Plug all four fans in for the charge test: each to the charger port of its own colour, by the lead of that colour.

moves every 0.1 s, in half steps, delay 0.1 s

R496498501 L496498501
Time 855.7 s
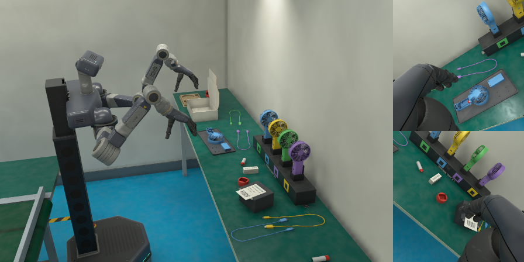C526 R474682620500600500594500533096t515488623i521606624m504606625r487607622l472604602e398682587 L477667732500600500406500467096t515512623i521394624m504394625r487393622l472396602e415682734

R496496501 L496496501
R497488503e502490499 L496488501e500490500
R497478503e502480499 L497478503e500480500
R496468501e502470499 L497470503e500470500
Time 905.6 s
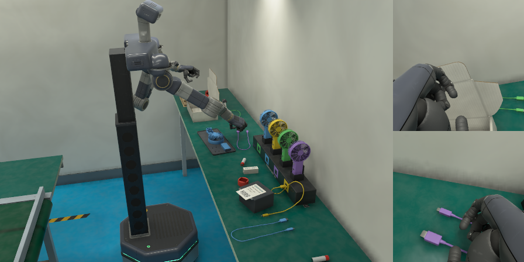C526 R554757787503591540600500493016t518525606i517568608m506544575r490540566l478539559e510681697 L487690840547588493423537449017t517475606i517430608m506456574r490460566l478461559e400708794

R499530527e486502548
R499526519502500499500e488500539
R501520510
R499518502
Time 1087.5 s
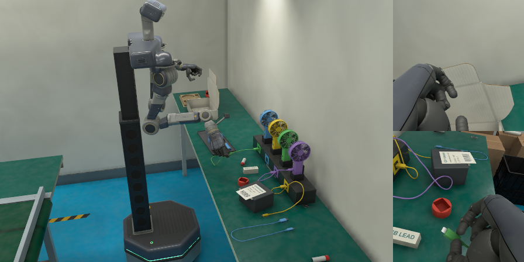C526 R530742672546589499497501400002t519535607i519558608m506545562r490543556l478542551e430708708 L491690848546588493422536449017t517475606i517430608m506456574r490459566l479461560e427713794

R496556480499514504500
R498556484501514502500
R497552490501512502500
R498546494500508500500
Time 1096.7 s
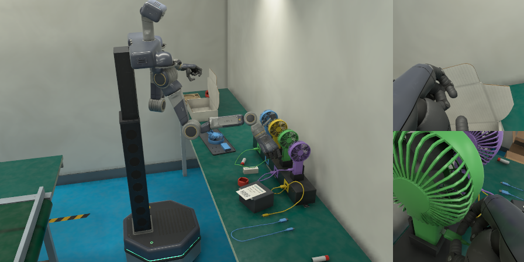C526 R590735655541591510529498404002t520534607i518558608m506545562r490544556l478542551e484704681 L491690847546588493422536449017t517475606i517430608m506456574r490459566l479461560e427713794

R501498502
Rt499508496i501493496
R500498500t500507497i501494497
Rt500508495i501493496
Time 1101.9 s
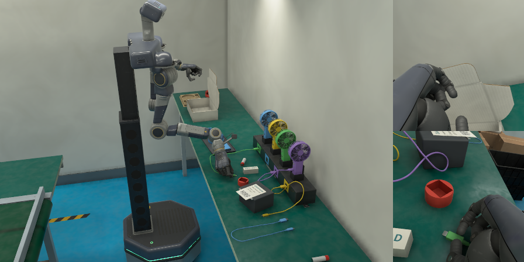C526 R535766665543590488484495401002t519535606i519558607m506545563r490543556l478542552e439712701 L491690848546588493422536449017t517475606i517430608m506456574r490459566l479461560e427713794

R494514500m500499503r500499503l501499502
R494516500m500499503
R496516499
Rl500500501
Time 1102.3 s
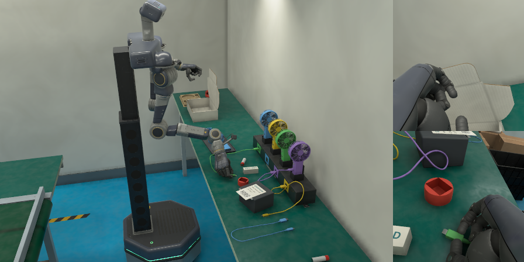C526 R535767665543589488484495401001t520535605i518559607m506544567r490542559l479541553e439712701 L491690848546588493422536449017t517475606i517430608m506456574r490459566l479461560e427713794

R496514499
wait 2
Rt499507498i501492496m500500501r500500501
Rt500515493i503485491
Rt501523487i505478485m500501499r499500499l500500499
Rt501523486i505478484m500500497r499501497l500501498
Rm500500497
Rm500500497r500501497l500501498
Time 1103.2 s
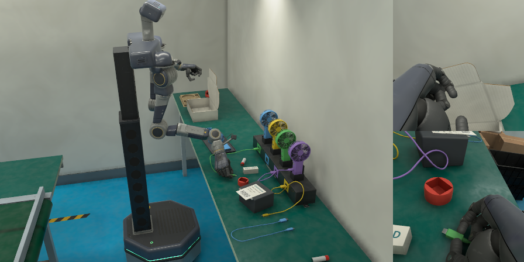C526 R534767665543589488484495401001t520535605i519559607m506544566r490542559l478541553e439712701 L491690848546588493422536449017t517475606i517430608m506456574r490459566l479461560e427713794

Rm500501498
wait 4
Rt500520488i504480486m500500499
Rt500518490i504481488
Rt500517492i504482489
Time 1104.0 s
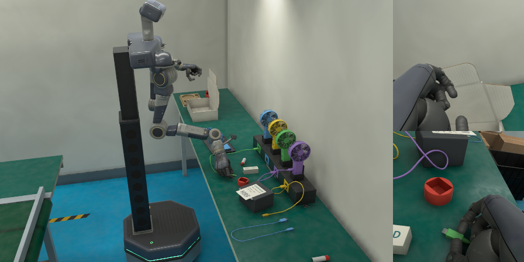C526 R534767665543589488484495401001t520535605i519559607m506545563r490543556l478542551e439712701 L491690848546588493422536449017t517475606i517430608m506456574r490459566l479461560e427713794

Rt499516493i503483490
R496510499t499515493i503484490
R496504499t499514493
R496498499506498500500i502485490
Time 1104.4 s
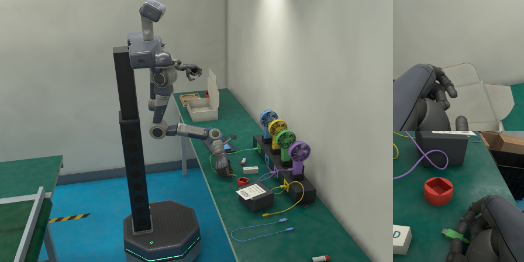C526 R534767665543590489484495401001t520535606i520558608m506545562r490543556l478542551e439712701 L491690848546588493422536449017t517475606i517430608m506456574r490459566l479461560e427713794

R497490497510496497500t499513493e488496518
R501476496507498496500i501486491
R503468497t501509496i500489494l500500499
R502478499t500505498i499493496
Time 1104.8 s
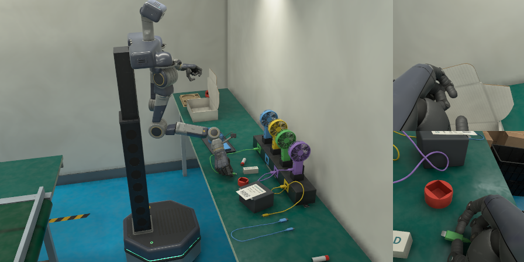C526 R535764665544589494486500401001t518535606i520558608m506545562r490543556l478542551e438711704 L491690847546588493422536449017t517475606i517430608m506456574r490459566l479461560e427713794

hold
Rt501505498
hold
hold
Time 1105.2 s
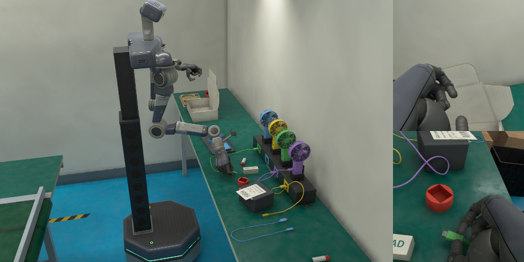C526 R535762665544589494486500401002t518535606i518558608m506545562r490543556l478542550e438711703 L491690848546588493422536449017t517475606i517430608m506456574r490459566l479461560e427713794

hold
R505492496500498494500
R510482493499494490500
R517470487498492486500
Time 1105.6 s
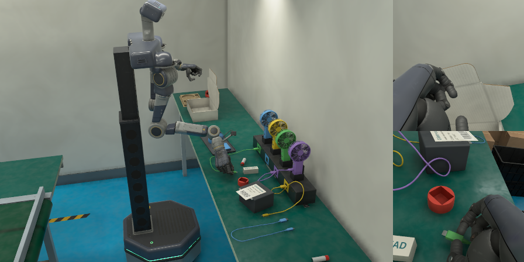C526 R536760664548588494488500401002t519535607i518558608m506545562r490543556l478542550e437711704 L491690848546588493422536449017t517475606i517430608m506456574r490459566l479461560e427713794

R522462483499490482500
R527460480498488480500
R529462479499488482500
R533462476499486484500
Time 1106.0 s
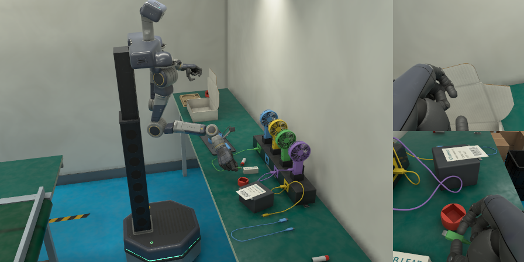C526 R542753661558581497495500400002t519535607i518558608m506545562r490543556l478542550e436711705 L491690848546588493422536449017t517475606i517430608m506456574r490459566l479461560e427713794

R538462473500486485500
R542464471499486490500
R546466472500486494500
R549470474499486498500
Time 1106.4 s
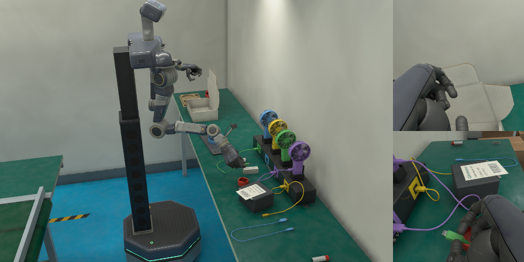C526 R551745655565576504506500400002t519535607i518558608m506545562r490543556l478542550e440712704 L491690848546588493422536449017t517475606i517430608m506456574r490459566l479461560e427713794

R551472475501488502500
R552476479499490504500
R556476486498490507500
R559478496499492511500
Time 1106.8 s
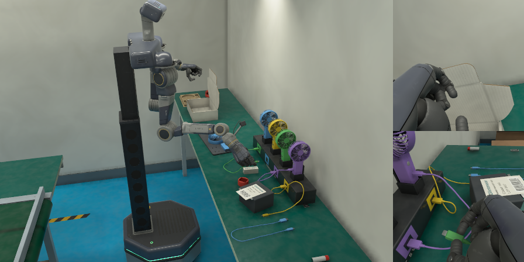C526 R563739650563577509515500401002t519535607i518558608m506545562r490543556l478542550e451713697 L491690847546588493422536449017t517475606i517430608m506456574r490459566l479461560e427713794

R559482502498494513500
R557486509496496516500
R554488514497498518500
R548490515496498516500
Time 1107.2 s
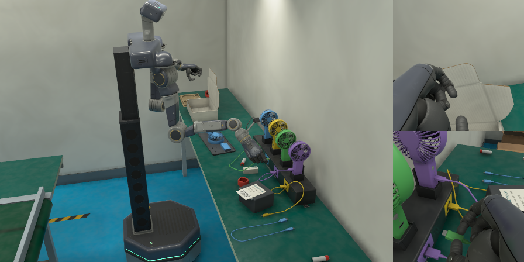C526 R576736651554584510519500402002t519535607i518558608m506545562r490543556l478542550e465712688 L491690847546588493422536449017t517475606i517430608m506456574r490459566l479461560e427713794

R537494514498500513500
R527496513494500510500
R517498510491500507500
R508498506
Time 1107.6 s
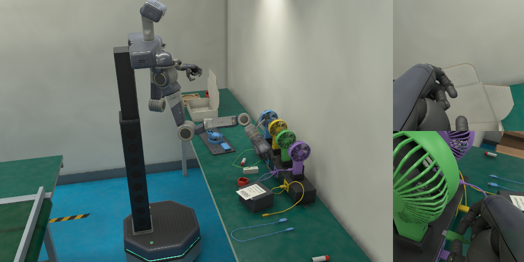C526 R584736654546589507519498402002t519535607i518558608m506545562r490543556l478542550e477708684 L491690847546588493422536449017t517475606i517430608m506456574r490459566l479461560e427713794

hold
hold
hold
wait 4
R507498504501498502500
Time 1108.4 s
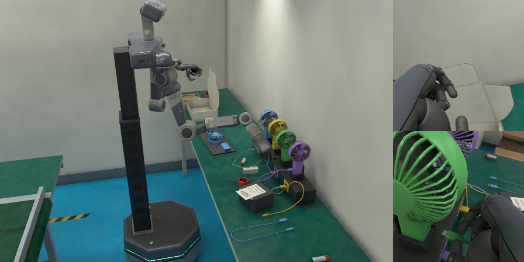C526 R585736655545589506519497402002t519535607i518558608m506545562r490543556l478542550e479707684 L491690847546588493422536449017t517475606i517430608m506456574r490459566l479461560e427713794

R518496505501496504500
R520496505501496504500
R514498504
R507498502
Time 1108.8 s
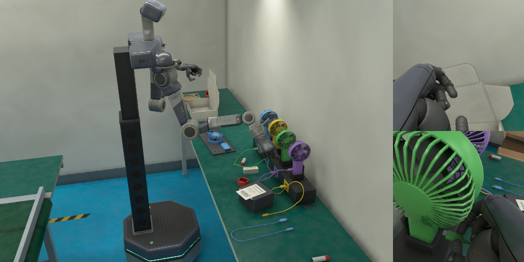C526 R589735656543590508521498402002t519535607i518558608m506545562r490543556l478542550e483706683 L491690847546588493422536449017t517475606i517430608m506456574r490459566l479461560e427713794

hold
hold
hold
R501498502
R504498501499500498500
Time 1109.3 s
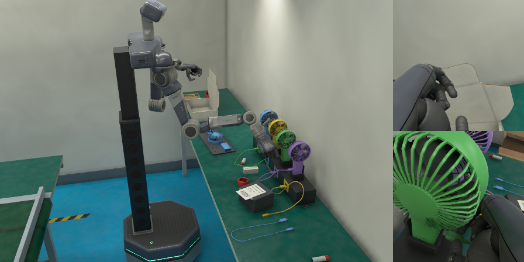C526 R589735656543590508521498402002t519535607i518558608m506545562r490543556l478542550e483705683 L491690847546588493422536449017t517475606i517430608m506456574r490459566l479461560e427713794

R504498501
R504498501
R504498501
R504498501
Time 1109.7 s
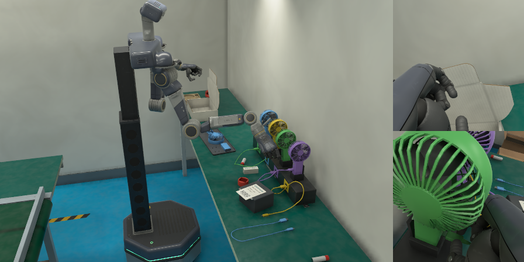C526 R590735656544590508521498402002t519535607i518558608m506545562r490543556l478542550e484705683 L491690847546588493422536449017t517475606i517430608m506456574r490459566l479461560e427713794

R502500501
R503498503
hold
Rt500507497
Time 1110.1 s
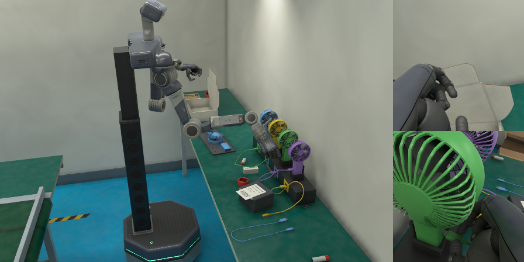C526 R591735656544590508521498402002t519535607i518558608m506545562r490543556l478542550e485704683 L491690847546588493422536449017t517475606i517430608m506456574r490459566l479461560e427713794

Rt501508496i502492495
Rt500507497i501493496
Rt501510495i502491495m500500501l501500501
Rt502517490i503485490r500500501
